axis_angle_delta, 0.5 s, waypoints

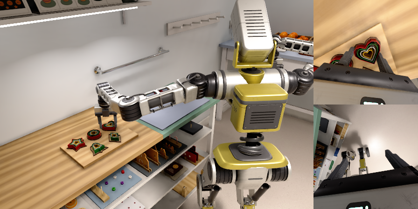R 336 -224 201, 0 0 -100, 0 -100 0, 110. L 191 648 35, 0 0 -100, 7 -100 0, 66. Base. Camera -902 410 722, 88 -2 -47, -3 -100 -3

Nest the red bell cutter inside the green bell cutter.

left position: 0.0 0.0 0.4; rotation: 0.01 0.00 1.00 0.5; gripper: 8.1
base: 0.0 0.0 0.0
